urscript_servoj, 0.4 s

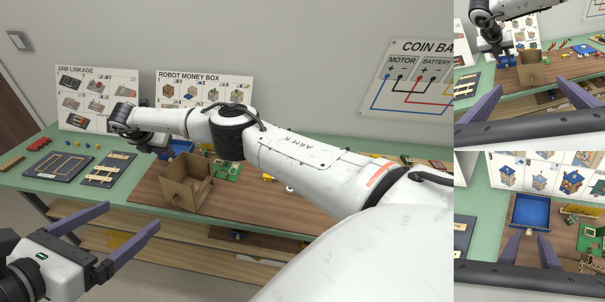R joints 81 5 -93 33 -122 76 85, 709 -228 80, 32 -39 -87, -77 -64 0, 38. L joints 48 44 -67 124 -135 36 21, 453 -37 176, 44 -79 -43, -86 -50 5, 128. Torso joints 380. Base. Head -39 40. Camera 136 -53 558, 60 -48 -64, -63 -78 0
servoj([1.4118, 0.0910, -1.6158, 0.5739, -2.1362, 1.3299, 1.4754]) # right
rq_move(179) # right
servoj([0.8388, 0.7699, -1.1734, 2.1663, -2.3606, 0.6281, 0.3677]) # left
rq_move(0) # left
set_torso([0.380])
set_base([0.000, 0.000, 0.0000])
set_head([-0.6757, 0.6995])

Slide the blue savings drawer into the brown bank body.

servoj([1.4126, 0.0920, -1.6157, 0.5762, -2.1361, 1.3309, 1.4760]) # right
servoj([0.9206, 0.7740, -1.2959, 2.1636, -2.4339, 0.6091, 0.4324]) # left
set_base([0.000, 0.000, 0.0001])
